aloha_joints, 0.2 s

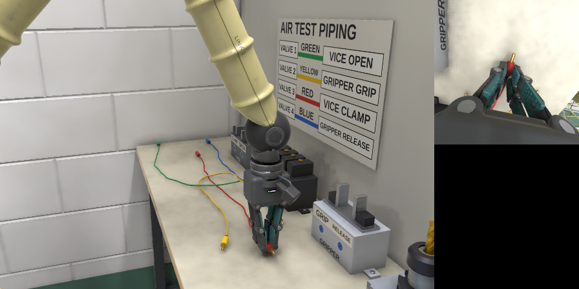R joints 143 16 -20 116 -1 -25 87, 609 -476 34, 0 0 -100, -93 36 0, 12. Torso joints 620. Base. Camera 96 -991 479, 57 76 -32, 79 -61 -1
[2.502, 0.273, -0.348, 2.018, -0.011, -0.432, 1.514, 0.11, 0.620, 0.000, 0.000, 0.000]

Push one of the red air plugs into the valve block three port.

[2.552, 0.260, -0.324, 2.020, -0.061, -0.479, 1.451, 0.00, 0.620, 0.000, 0.000, 0.000]
